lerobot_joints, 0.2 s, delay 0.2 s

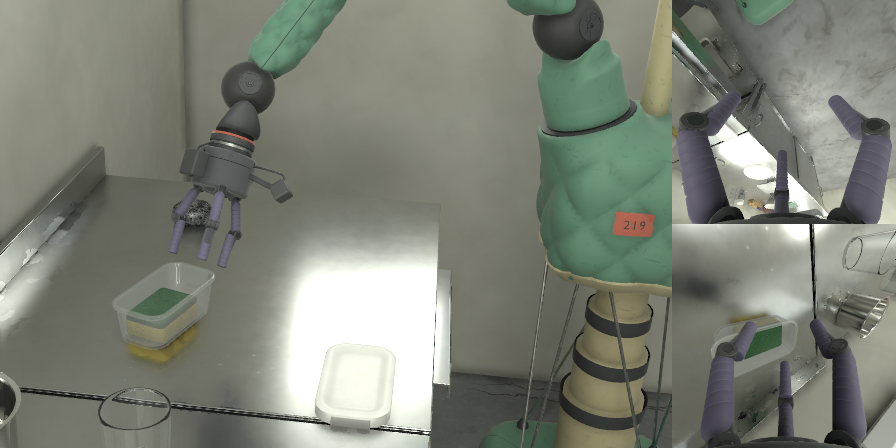R joints 52 30 19 69 25 21 -5, 518 -703 949, 53 -17 -83, 83 32 46, 69. L joints -31 29 10 88 -19 64 41, 493 -48 1142, 0 0 -100, 0 100 0, 102. Torso joints 285. Camera 1678 -404 1557, -90 -9 -42, -12 99 4
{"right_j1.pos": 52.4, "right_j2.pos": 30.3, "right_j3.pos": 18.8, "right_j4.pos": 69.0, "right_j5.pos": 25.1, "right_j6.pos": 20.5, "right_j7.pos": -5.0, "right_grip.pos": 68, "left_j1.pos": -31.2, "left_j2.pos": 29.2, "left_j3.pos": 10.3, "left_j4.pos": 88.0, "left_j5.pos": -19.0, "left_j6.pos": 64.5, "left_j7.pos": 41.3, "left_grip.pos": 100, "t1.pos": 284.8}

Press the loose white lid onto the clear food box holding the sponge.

{"right_j1.pos": 49.4, "right_j2.pos": 27.4, "right_j3.pos": 20.5, "right_j4.pos": 73.4, "right_j5.pos": 15.3, "right_j6.pos": 19.9, "right_j7.pos": -12.7, "right_grip.pos": 61, "left_j1.pos": -31.2, "left_j2.pos": 29.2, "left_j3.pos": 10.3, "left_j4.pos": 88.0, "left_j5.pos": -19.0, "left_j6.pos": 64.4, "left_j7.pos": 41.3, "left_grip.pos": 100, "t1.pos": 284.8}
